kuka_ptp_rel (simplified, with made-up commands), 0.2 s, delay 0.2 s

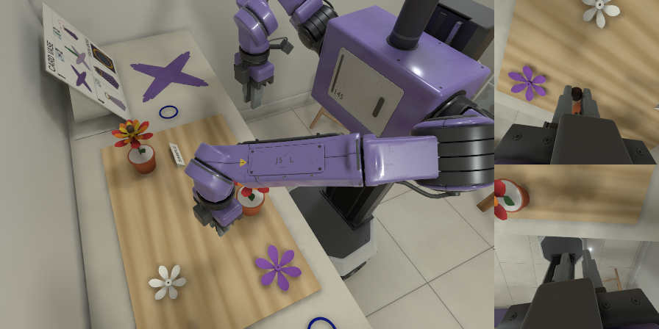R joints 151 49 54 131 -25 -94 87, 347 -156 979, 1 0 -100, 12 -99 0, 20. L joints 124 11 45 76 -22 -82 78, 575 83 900, 1 0 -100, 21 -98 0, 17. Torso joints 645. Camera 677 352 1498, -32 -51 -80, -86 51 2

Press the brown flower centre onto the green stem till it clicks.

R: PTP_REL {A1 -0.08, A2 0.00, A3 -0.02, A4 0.08, A5 -0.16, A6 0.12, A7 0.02}
L: PTP_REL {A1 4.88, A2 0.09, A3 2.33, A4 5.85, A5 1.96, A6 -0.40, A7 4.73}
L: GRIP(0.0)
SET_torso({t1 0.8})
